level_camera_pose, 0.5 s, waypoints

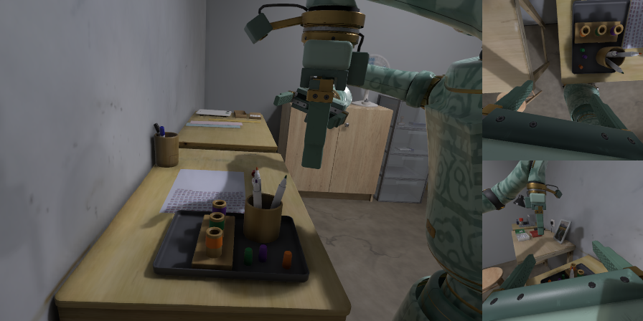R 134 93 607, -52 3 -85, -83 -25 50, 110. L 101 98 372, 0 100 0, 27 0 96, 110. Base. Camera 358, 2 32 95, 100 -6 0
R534523402448503415417475550110 L525525343500600500527500596110 B500500500

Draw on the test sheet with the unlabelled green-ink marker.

R532524404442500418420482557110
